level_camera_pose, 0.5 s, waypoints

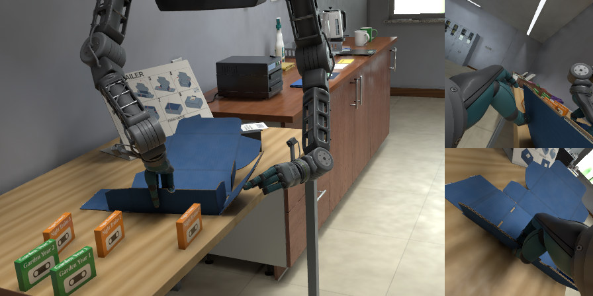R -214 610 1438, -2 99 -15, 15 15 98, 0, tips 15 34 122, 20 47 125, 3 47 123, -11 45 120. L 26 553 1370, -95 29 -15, -3 41 91, 50, tips 13 -3 124, 15 -92 126, 6 -43 75, -10 -40 66. Base. Camera 644, -2 31 95, 100 7 0
R446652610498599485515515598000t500500500i500500500m500500500r500500500 L507638592405529485497541591050t500500500i500500500m500500500r500500500 B500500500

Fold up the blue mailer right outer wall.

R446654610497599484515516598000t504531485i498479489m501493496r500499500 L503644613408536483497536593052t504502500
